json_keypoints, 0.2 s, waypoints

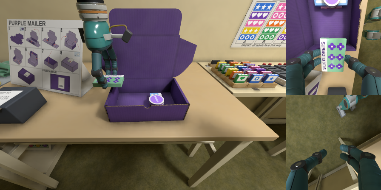R 230 -403 902, -5 3 -100, 51 86 0, 30, tips 0 -24 146, 12 23 147, -12 23 147. L 483 110 885, -2 1 -100, -100 4 2, 52, tips 0 33 145, 12 -36 147, -12 -35 147. Base. Head 0 38. Camera 194 0 1043, 79 0 -62, 0 -100 0
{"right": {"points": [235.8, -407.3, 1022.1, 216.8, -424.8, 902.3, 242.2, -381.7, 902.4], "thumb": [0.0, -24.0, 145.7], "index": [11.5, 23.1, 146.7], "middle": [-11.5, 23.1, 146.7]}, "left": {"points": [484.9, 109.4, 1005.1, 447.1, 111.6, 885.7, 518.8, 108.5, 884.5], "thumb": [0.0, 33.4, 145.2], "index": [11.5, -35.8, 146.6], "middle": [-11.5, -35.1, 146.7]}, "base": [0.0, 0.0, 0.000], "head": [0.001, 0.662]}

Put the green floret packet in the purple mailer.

{"right": {"points": [235.7, -407.5, 1022.0, 216.8, -424.9, 902.1, 242.2, -381.9, 902.3], "thumb": [0.0, -23.6, 146.0], "index": [11.5, 22.8, 146.2], "middle": [-11.5, 22.6, 146.2]}, "left": {"points": [491.0, 58.4, 984.1, 461.6, 60.3, 864.3, 518.6, 57.8, 863.9], "thumb": [0.0, 26.6, 143.5], "index": [11.5, -30.9, 145.5], "middle": [-11.5, -29.8, 146.2]}, "base": [0.1, -0.1, 0.000]}
